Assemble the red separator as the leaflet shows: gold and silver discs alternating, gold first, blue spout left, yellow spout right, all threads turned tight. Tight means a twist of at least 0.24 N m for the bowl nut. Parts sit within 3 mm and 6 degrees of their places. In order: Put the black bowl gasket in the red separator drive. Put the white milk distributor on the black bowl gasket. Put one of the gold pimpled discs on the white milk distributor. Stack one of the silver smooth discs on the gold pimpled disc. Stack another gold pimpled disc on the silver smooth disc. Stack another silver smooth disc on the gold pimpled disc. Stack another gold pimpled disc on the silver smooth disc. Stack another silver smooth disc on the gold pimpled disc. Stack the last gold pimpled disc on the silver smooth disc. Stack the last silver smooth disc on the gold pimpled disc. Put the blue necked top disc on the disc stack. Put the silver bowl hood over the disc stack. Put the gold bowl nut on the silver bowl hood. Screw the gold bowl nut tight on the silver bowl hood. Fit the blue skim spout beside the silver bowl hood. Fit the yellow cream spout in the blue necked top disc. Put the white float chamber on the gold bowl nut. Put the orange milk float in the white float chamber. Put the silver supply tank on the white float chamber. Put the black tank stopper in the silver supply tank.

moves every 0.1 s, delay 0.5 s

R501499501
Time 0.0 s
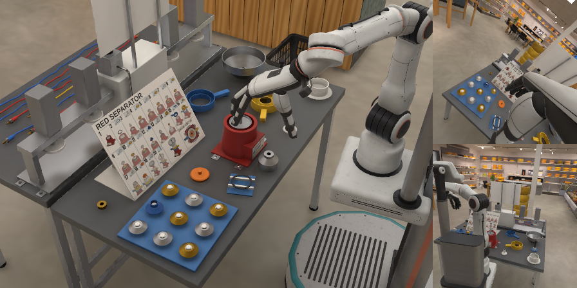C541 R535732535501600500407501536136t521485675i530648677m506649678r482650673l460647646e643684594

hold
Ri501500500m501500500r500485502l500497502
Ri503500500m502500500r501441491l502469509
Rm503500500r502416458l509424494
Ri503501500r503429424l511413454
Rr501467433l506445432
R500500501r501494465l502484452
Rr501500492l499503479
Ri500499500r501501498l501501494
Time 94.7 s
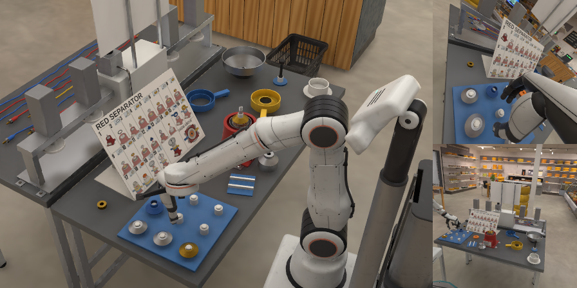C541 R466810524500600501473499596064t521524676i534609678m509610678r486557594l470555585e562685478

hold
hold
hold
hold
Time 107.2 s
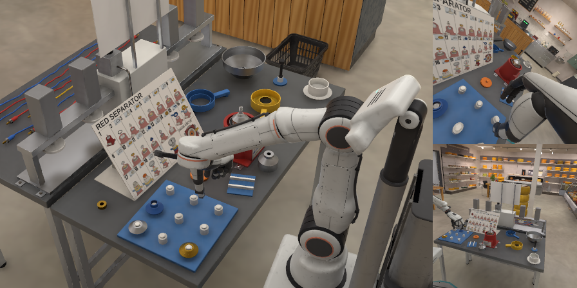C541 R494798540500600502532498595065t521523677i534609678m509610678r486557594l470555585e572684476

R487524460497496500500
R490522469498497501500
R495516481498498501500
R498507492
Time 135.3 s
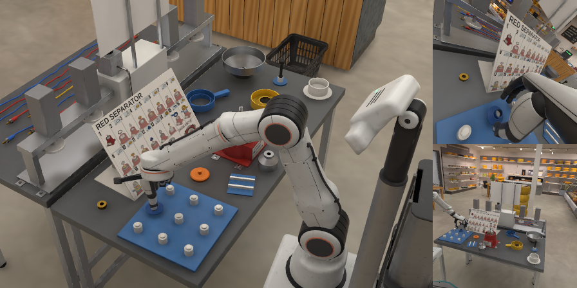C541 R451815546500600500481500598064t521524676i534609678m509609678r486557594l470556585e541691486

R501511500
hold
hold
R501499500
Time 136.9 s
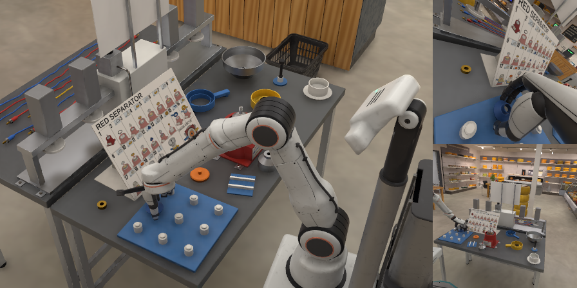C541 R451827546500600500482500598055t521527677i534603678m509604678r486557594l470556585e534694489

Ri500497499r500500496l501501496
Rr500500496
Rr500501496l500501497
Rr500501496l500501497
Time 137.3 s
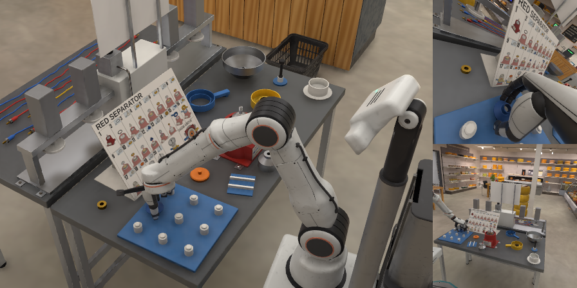C541 R451827546500600500482500598054t522528676i533603678m509604678r486557591l470556582e534694489

R501497500
R502486501i500498500r500501497l500501498
R504473503
R509462509500502500500r499502498
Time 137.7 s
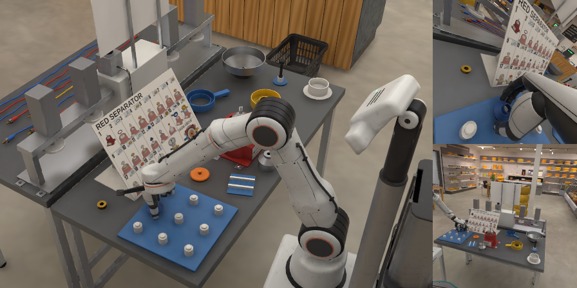C541 R451827546500600500482500598053t521528677i534602678m509604678r486557586l470557578e534694489

R515457516500505500500
R521460523499507500500
R526466529499508500500
R530471534500509499500
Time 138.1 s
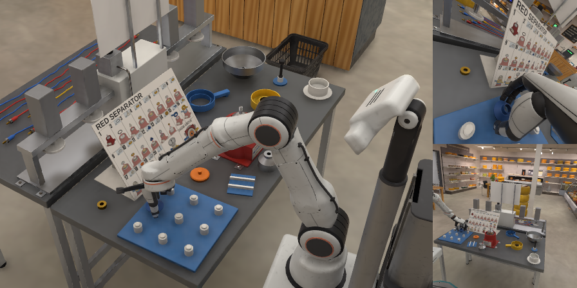C541 R451823547500600500481500598054t521528677i534602678m509604678r486558583l469558575e535694488

R532474535500510499500
R532477536500510499500
R533479536501510499500
R534480538501511499500
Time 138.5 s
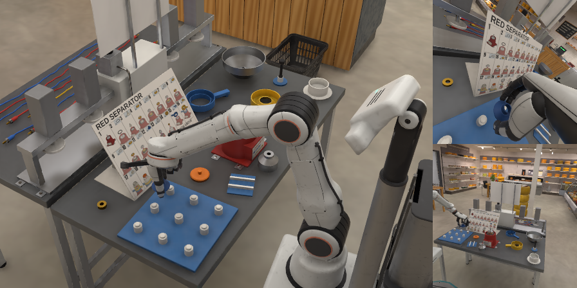C541 R458806555499600500489500599053t521528677i534602678m509604678r485560581l469559574e546689487

R534482537501511499500
R534483537501510499500
R534482537501510499500
R534483538501511500500
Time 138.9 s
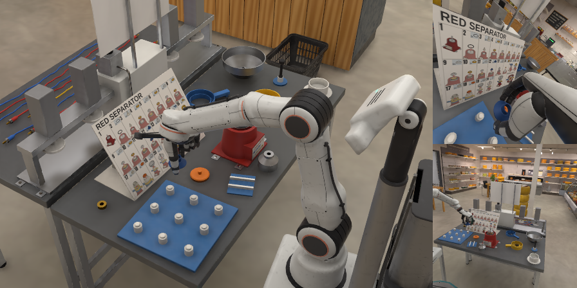C541 R472796570500600499504501600053t521528677i534602678m509604678r485560581l469559574e553687487

R533484537501511499500
R534484538501510499500
R534485538501510499500
R534486538501511499500
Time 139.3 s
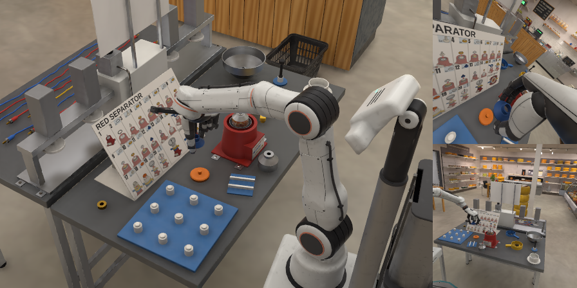C541 R486788586500600499519501598053t521528677i534602678m509604678r485560581l469559574e557687489

R534489538501511499500
R535494538501511499500
R534501537501511499500
R528507531501509499500
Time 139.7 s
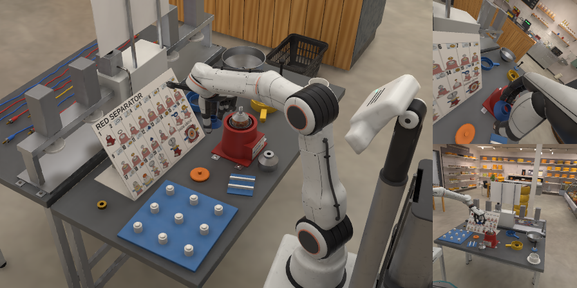C541 R501780603499600499534501594053t521528677i534602678m509604678r485560581l469559574e557688494

R520510522501506499500
R510507511502503500500
hold
hold
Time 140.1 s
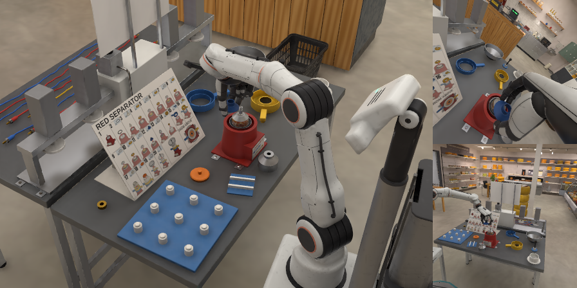C541 R516777620500600499549501587053t521528677i534602678m509604678r485560581l469559574e556690502

R500499499501500499500
R500500499
hold
R500499499
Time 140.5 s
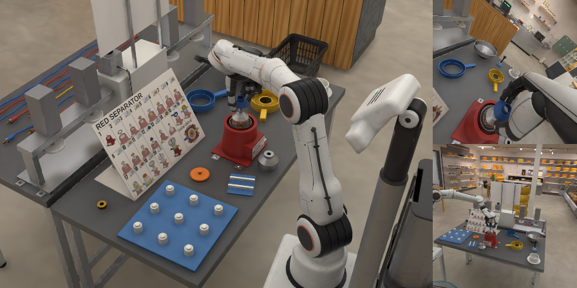C541 R523780629499600499556501583053t521528677i534602678m509604678r485560581l469559574e555693510

hold
hold
hold
hold
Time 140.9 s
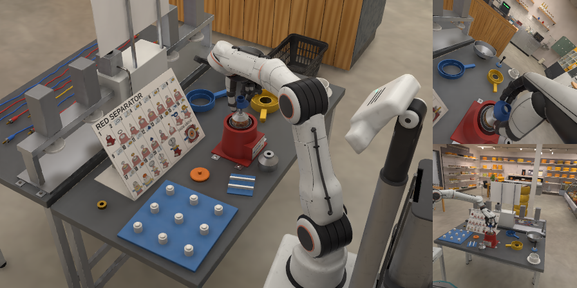C541 R523780629500600500556500583053t521528677i534602678m509604678r485560581l469559574e555693509

hold
R500499498
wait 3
R501508499
R502517499
R502522499
R501521499
R501516499
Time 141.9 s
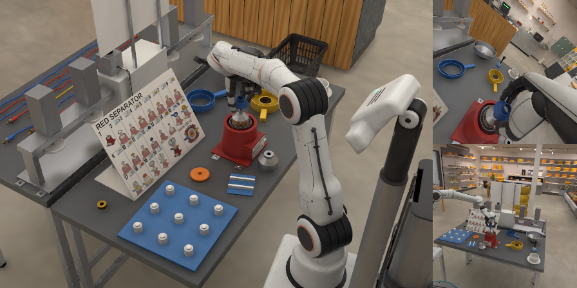C541 R523780628500600500556500583053t521528677i534602678m509604678r485560581l469559574e555693509

R501511499
R501507499
R500506499
R500503499
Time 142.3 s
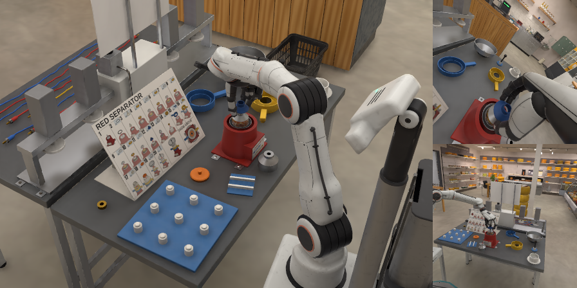C541 R523786628500600500556500583053t521528677i534602678m509604678r485560581l469559574e554694510

hold
hold
Rt501505499i500499500m500498500
Rt500502500m500499500
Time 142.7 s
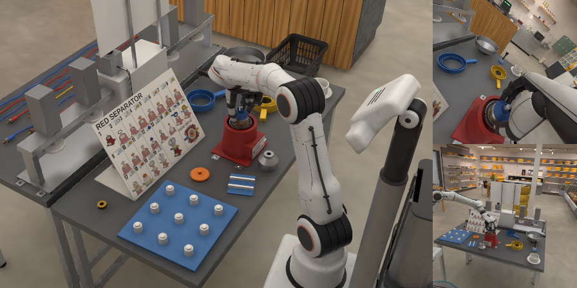C541 R523792628500600500556500583053t521528677i534602678m509604678r485560581l469559574e553694512

Rt500499500i500501500m500501500
Rt500498500i500501500
Rt500498500i500502500m500502500
Rt500497500i500503500m500503500
Rt500495500i500507500m500506500r500499502l500499502
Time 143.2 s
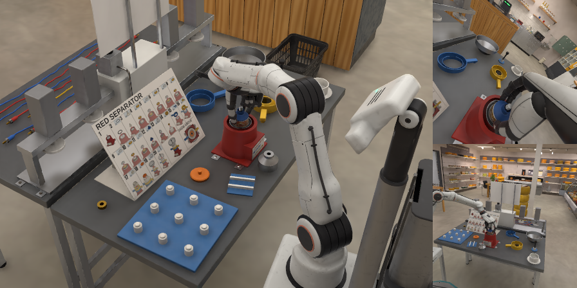C541 R523793628500600500556500583054t521528677i534602678m509604678r485560581l469559574e553695512

Rt500490500i500511500m500510500l500500504
Rt500490500i500512500m500511500r500498509l501498507
hold
Rl500499503
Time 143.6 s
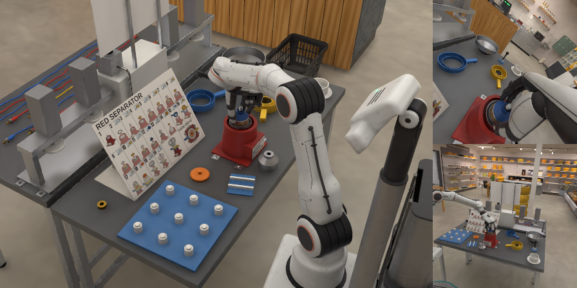C541 R523793628500600500556500583057t521526677i534604678m509605678r485560581l469559574e553695512

Rr500500503l500500502
Rr500500503l500500502
hold
R501498498r500500502l501499501
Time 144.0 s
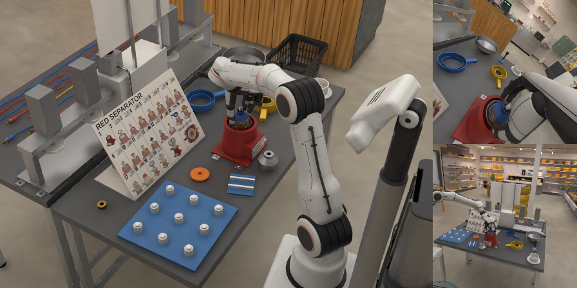C541 R523793628500600500556500583076t521517677i534615678m509615678r486558585l469558578e553695512

R503491496l501499501
R508485493500501500500l501499501
R518488484500503500500
R528497475500504500500
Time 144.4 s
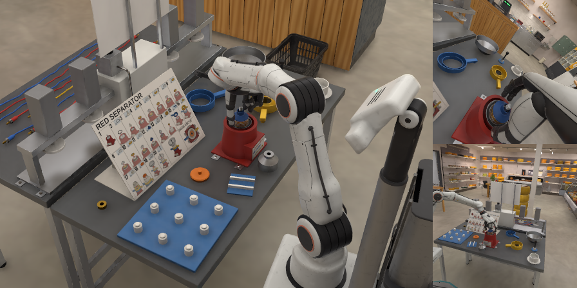C541 R523793628500600500556500583083t521514677i534618678m509619678r486557593l469556583e553695512

R533505471500505500500
R532513471499505500500
R528523474499504500500
R524532478499503499500
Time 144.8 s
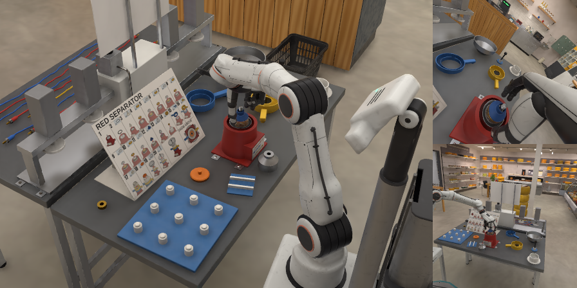C541 R526790626500600500557500582083t521514677i534618678m509619678r486557594l470555584e554693510

R520537482500503499500
R517538484500503499500
R513532488
R508523493500501500500
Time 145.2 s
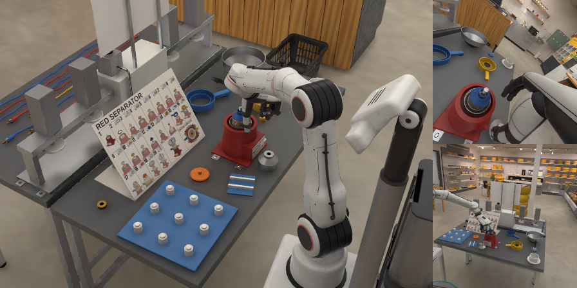C541 R539794614499600500563500578083t521514677i534618678m509619678r486557594l470555584e561689500

R503512496
hold
hold
hold
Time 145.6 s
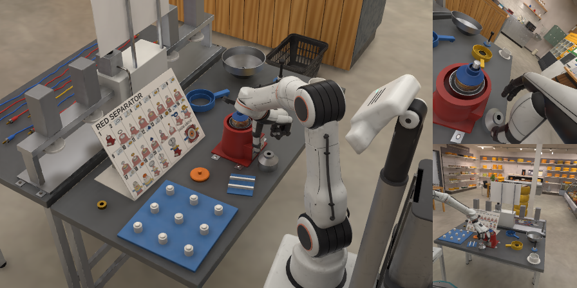C541 R548810606500600500566500575083t521514677i534618678m509619678r486557594l470555584e562688499

hold
hold
hold
R500510498
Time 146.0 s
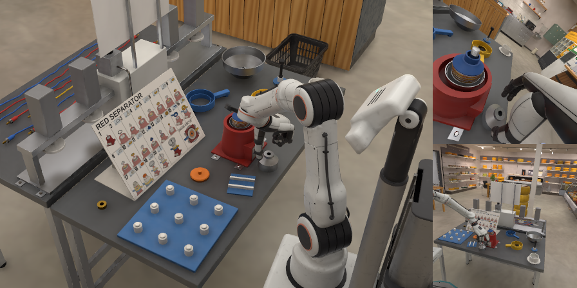C541 R549815605500600500566500575083t521514677i534618678m509619678r486557594l470555584e562689501

R499521497
R499527497
R499525498
R500519498
R500512499
R500506499
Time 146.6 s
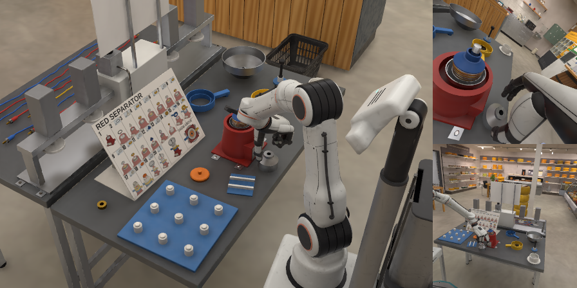C541 R549818605500600500566500575083t521514677i534619678m509619678r486557594l470555584e561689502

hold
hold
hold
Rt500505500i500495500m500495500
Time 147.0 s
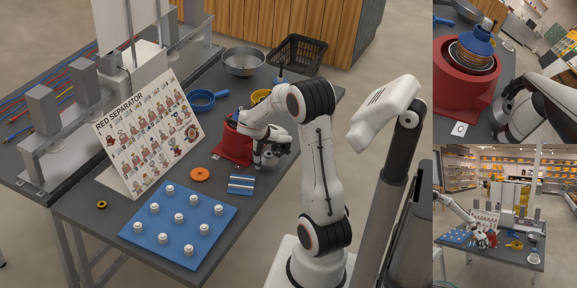C541 R548828604500600500566500575083t521514677i534619678m509619678r486557594l470555584e559692508

hold
Ri500495500m500495500
Rt500504500i500495500m500495500
Rt500504500i500495500m500495500
Ri500495500m500495500
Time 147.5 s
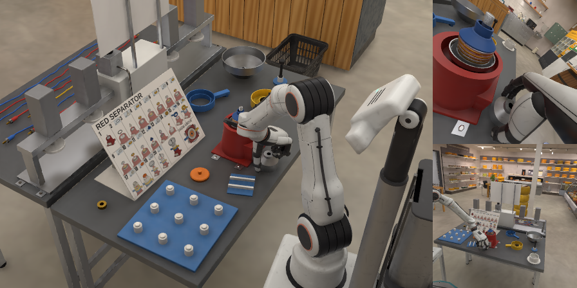C541 R548829604500600500567500575083t521514677i534618678m509619678r486557594l470555584e558692509

Rt500499500i500495500m500500499
Rt500502500i499499500m500499500
Rt500508499i499498500m500497499r500500498l500501498
Rt501513498i499496499m500494499r500500496l501501496
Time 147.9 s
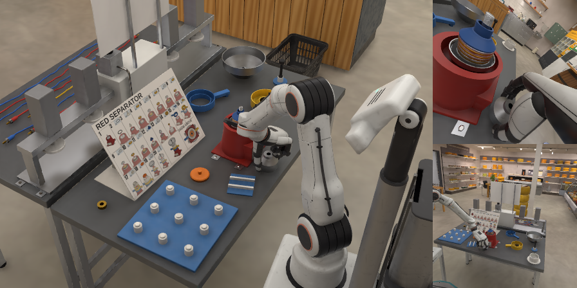C541 R548829604500600500567500575071t521520677i534611678m509612678r486557594l470555584e558692509

Rt501514498i500495499r500500496
Rt501513499i500493499m500492499r500500496l501501496
Rr500500496l501501497
Rr500501496l501501497
Rr500501496l500501497
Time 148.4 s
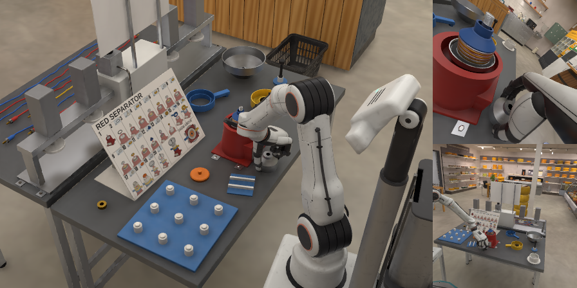C541 R548829604500600500567500575068t521520677i534609678m509610678r486557594l470556584e558692509

R500490500
R499475502r500501496l500501497
R497459503500499500500
R494450504r500501496l500501497
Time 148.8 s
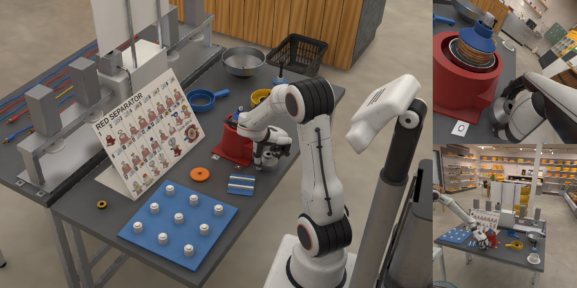C541 R548829604500600500567500575066t522521677i534608678m509610678r486557588l470557579e558692509

R492447506
R491447508499499500500r499502498
R489448510499498500500
R487449512
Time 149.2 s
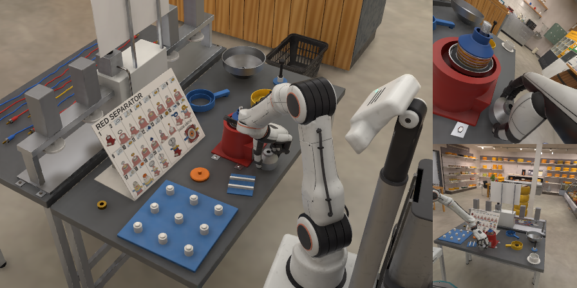C541 R548824605500600500567500575066t522521677i534608678m509609678r486558584l470558576e559691506

R483450515500498500500r500502499
R479454519500497500500
R474463524499496500500
R469477528499495500500
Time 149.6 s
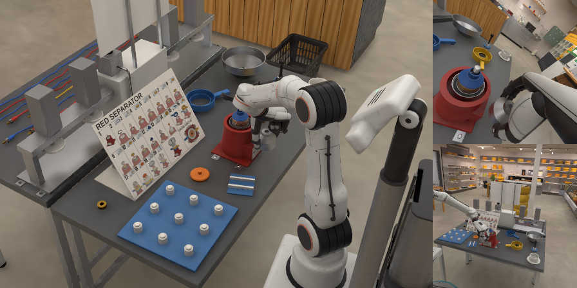C541 R545802607500600500565500576066t522521677i534608678m509609678r486559580l469559573e563687497

R468490528500495500500
R472501524501496500500
R482504516501497501500
R493502507
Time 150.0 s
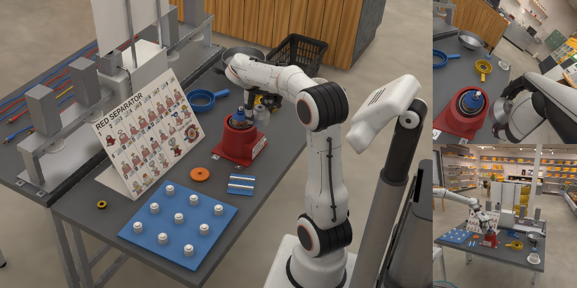C541 R538780614500600500563500578066t522521677i534608678m509609678r486561580l469559573e563687496

hold
hold
hold
hold
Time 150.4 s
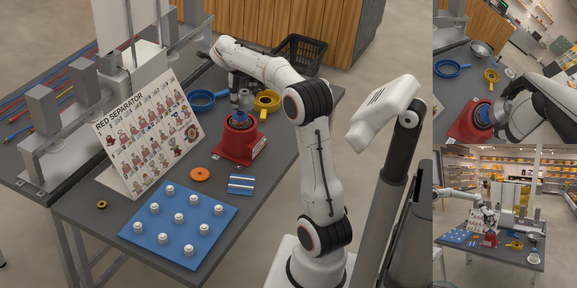C541 R525774626501600499557500582066t522521677i534608678m509609678r486561580l469559573e556692507

hold
R500499499
hold
hold
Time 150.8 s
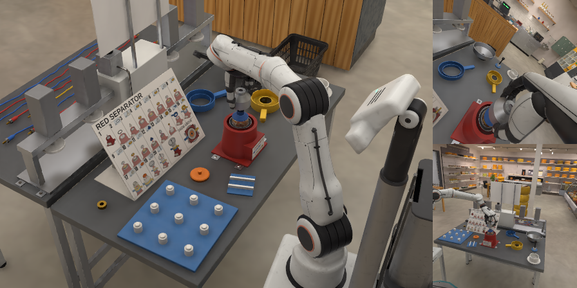C541 R523775628500600500556500583066t522521677i534608678m509609678r486561580l469559573e555693509

hold
R502508500
R502517501
R502523501
R501523500
R500523499
R500522499
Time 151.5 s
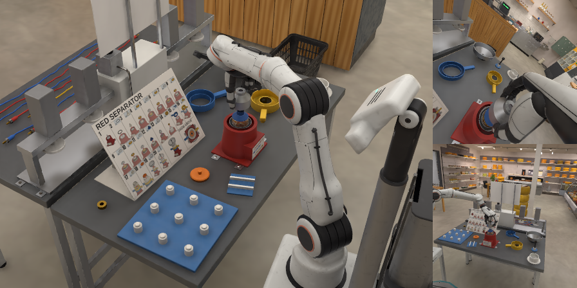C541 R522776628500600500556500583066t522521677i534608678m509609678r486561580l469559573e555693508

R501519499
R501514499
R501511499
R500507499
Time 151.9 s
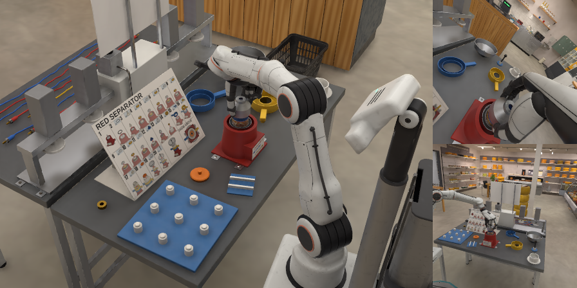C541 R523786629500600500556500583066t522521677i534608678m509609678r486561580l469559573e554694511

R500503499
hold
hold
Rt500510499i499496500m499494499
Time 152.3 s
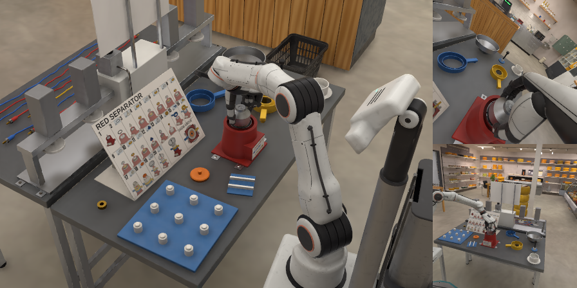C541 R523794629500600500556500583066t522521677i534608678m509609678r486561580l469559573e553695513

Rt500503500i500499500m500498500
Rt500499500i500501500m500501500
Rt500499500i500501500
Rt500498500i500502500m500502500
Rt500498500i500502500m500502500
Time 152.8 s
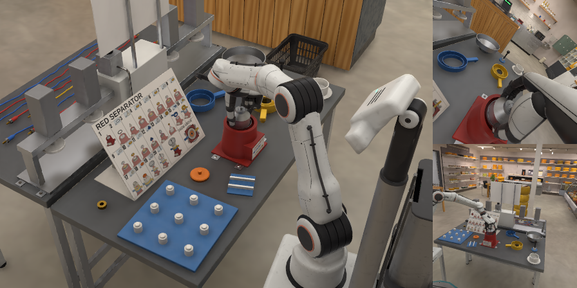C541 R523796629500600500556500583066t522521677i534608678m509609678r486561580l469559573e553695513

Rt500495500i500507500m500506500r500499502l500499502
Rt500493500i500509500m500509500r500500505l500500504
Rt500495500r500497508l501497507
Rm500503500r500499504l501498504
Rr500496506l501496505
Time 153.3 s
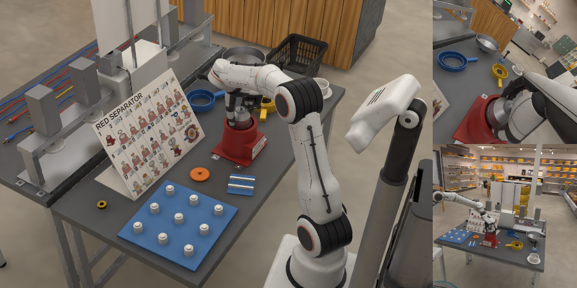C541 R523796629500600500556500583070t521519677i534610678m509611678r486561580l469559573e553695513

Rr500498507l501499505
R501497499l501499505
R501487499r500500503
R500476499r500500501
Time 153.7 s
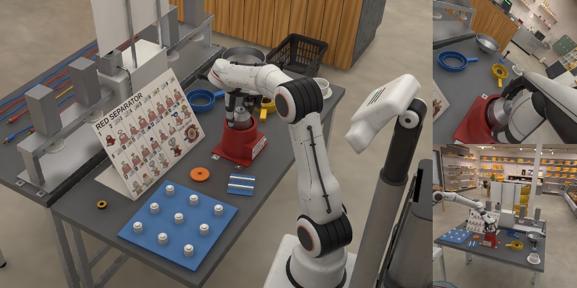C541 R523796629500600500556500583085t521513677i534619678m509620679r486560585l469558577e553695513

R500467499
R500464499
R501467499
R501476499
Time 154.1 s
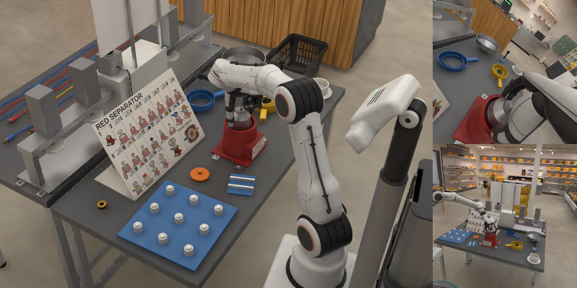C541 R523796629500600500556500583086t521512677i534619678m509620679r486557593l470555583e553695513

R500486499
hold
hold
hold
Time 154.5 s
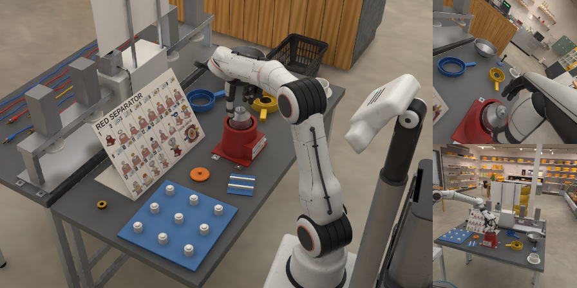C541 R523783629500600500556500583086t521512677i534619678m509620679r486557594l470555584e554693510

hold
hold
hold
R490497487500499500500t500505500i500495500m500494500
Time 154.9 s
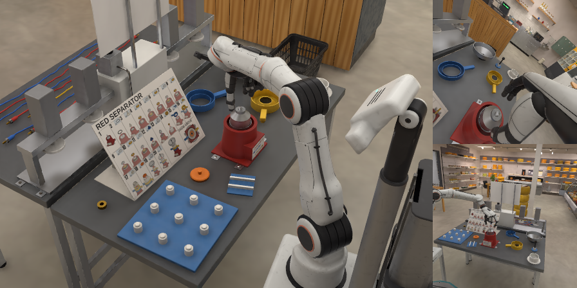C541 R523777629500600500556500583086t521512677i534619678m509620679r486557594l470555584e555693509

R478495474t500511500i500489500m500488500
R469494465501498500500t500511500i500488500m500487499
R465495462500497500500t500511500i499488500m500487499
R462495461499497500500t500510500i499487500m500488500
R461496461499497500500t500509500i500494500m500495500
R460497462499497500500t500509500i500494500m500495500
R459498463499497500500t500502499m500497499
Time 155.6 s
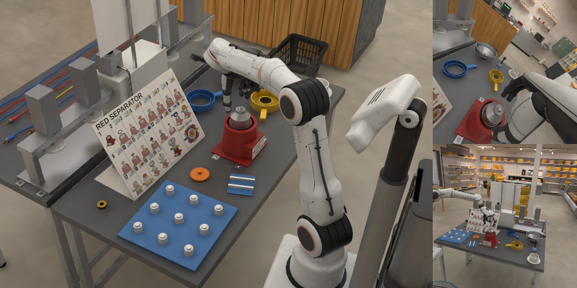C541 R518776624500600500555500583076t521517677i534615678m509614679r486557594l470555584e555692506

R458498465499497501500t500501500i500498500m500498500
R456498465499497501500t500501500i500499500
R457499467499497500500t500507499i500497499m500498499r500501498l500501499
R455499468499497500500t500501500i500500499m499500500r500501500l500501500
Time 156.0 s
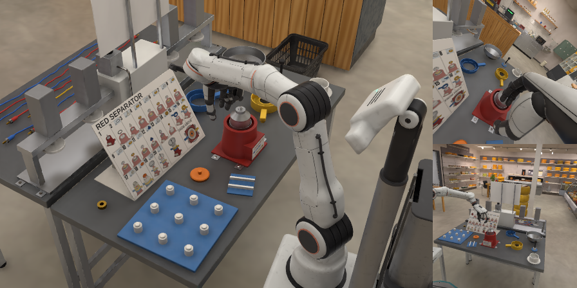C541 R502774607500600501552499586048t522530677i533599678m509599678r486557594l470555584e553690498

R455499469499497501500t500501500i500501500m500500501r500500501l500500501
R454499470499497501500m500501501
R454500472499497501500
R453500473499497501500
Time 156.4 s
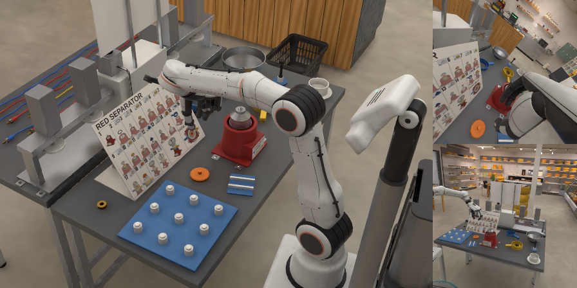C541 R484773592500600501548499588042t522533677i534597678m509597678r486557594l470555584e549690495

R453501475499497501500
R452501475499497501500
R452503476499497501500
R452503478499496501500
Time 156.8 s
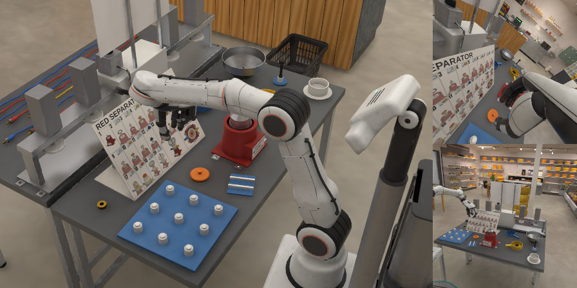C541 R464773578501600501544499590040t521536676i534597678m509597678r486557594l470555585e540693494

R450505480
R450509481500497501500
R452515483500497501500
R455520485500497502500
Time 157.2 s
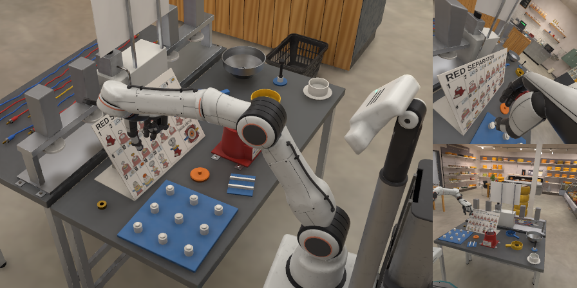C541 R443773567501600500541499591040t521536677i534597678m509597678r486557594l470555585e527699494

R461531488499497502500
R470541491
R482548496500499501500
R492551500
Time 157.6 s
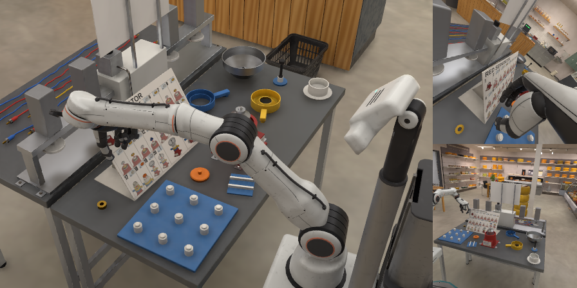C541 R421776557502600500537499593040t522536677i534597678m509597678r486557594l470555585e511712494

R498552501500499502500
R500552501
R501543502
R502534502
